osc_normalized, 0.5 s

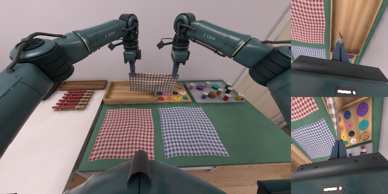R 558 -172 190, 0 -2 -100, 99 -12 0, 2. L 587 42 187, 0 0 -100, 99 -11 0, 2. Base. Camera 113 -3 434, 75 -3 -66, -4 -100 0

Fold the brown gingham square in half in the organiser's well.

[0.000, 0.000, 0.000, 0.000, 0.000, 0.000, 0.96, 0.000, 0.000, 0.000, 0.000, 0.000, 0.000, 1.00, 0.041, 0.080, -0.005]
